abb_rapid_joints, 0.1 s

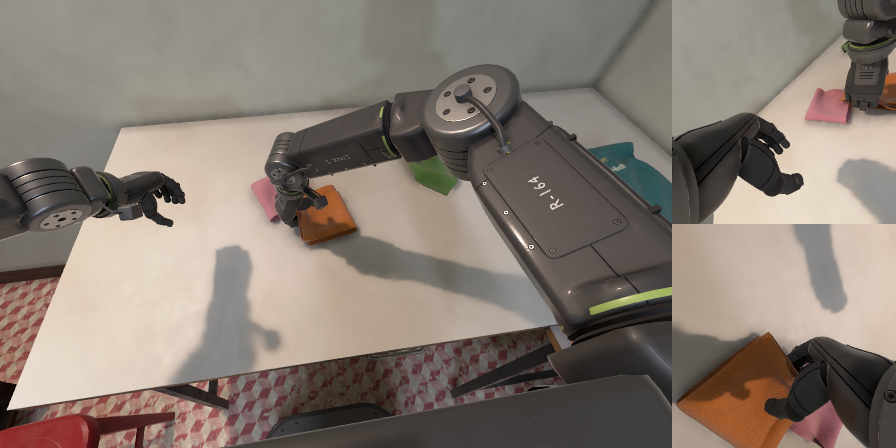R joints 91 3 -124 70 -87 52 139, 556 -13 842, 35 -53 -77, -16 77 -61, 38, tips 12 14 104, 18 65 105, 3 64 105, -11 64 102, -24 66 92. L joints 105 67 -123 116 57 -34 55, 516 233 952, 4 -16 -99, -96 26 -8, 36, tips 13 -15 104, 17 -64 106, 3 -63 105, -11 -63 102, -23 -66 92. Torso joints 737. Base. Head -9 54. Camera 126 -9 1397, 57 -9 -81, -15 -99 0
T_ROB_R: MoveAbsJ [91.3,3.1,-124.4,70.4,-86.8,51.7,139.2], vmax, fine, tool0;
T_ROB_R: g_MoveTo 38.2;
T_ROB_R: Set_thumb [12.3,13.6,104.1];
T_ROB_R: Set_index [17.8,64.9,105.1];
T_ROB_R: Set_middle [3.4,63.9,104.9];
T_ROB_R: Set_ring [-10.8,64.4,102.5];
T_ROB_R: Set_little [-23.8,65.5,92.0];
T_ROB_L: MoveAbsJ [104.8,66.7,-123.0,116.4,56.7,-33.7,55.4], vmax, fine, tool0;
T_ROB_L: g_MoveTo 36.1;
T_ROB_L: Set_thumb [12.9,-14.8,104.2];
T_ROB_L: Set_index [17.4,-63.7,105.6];
T_ROB_L: Set_middle [3.4,-63.3,105.1];
T_ROB_L: Set_ring [-10.6,-63.4,101.9];
T_ROB_L: Set_little [-22.8,-65.6,92.0];
Set_torso [737.1];
Set_base [0.0,0.0,0.0];
Set_head [-8.6,54.3];

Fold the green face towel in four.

T_ROB_R: MoveAbsJ [90.4,4.9,-122.0,71.2,-88.0,52.0,138.1], vmax, fine, tool0;
T_ROB_R: g_MoveTo 37.5;
T_ROB_R: Set_thumb [13.0,14.2,104.4];
T_ROB_R: Set_index [18.0,64.2,104.9];
T_ROB_R: Set_middle [3.7,65.3,105.0];
T_ROB_R: Set_ring [-10.7,65.0,102.4];
T_ROB_R: Set_little [-24.1,66.1,92.1];
T_ROB_L: MoveAbsJ [104.7,66.7,-123.0,116.4,56.6,-33.6,55.5], vmax, fine, tool0;
T_ROB_L: g_MoveTo 36.3;
T_ROB_L: Set_thumb [12.2,-14.5,103.7];
T_ROB_L: Set_index [16.9,-64.1,105.0];
T_ROB_L: Set_middle [3.4,-64.1,105.3];
T_ROB_L: Set_ring [-10.8,-63.3,101.8];
T_ROB_L: Set_little [-23.1,-65.0,91.3];
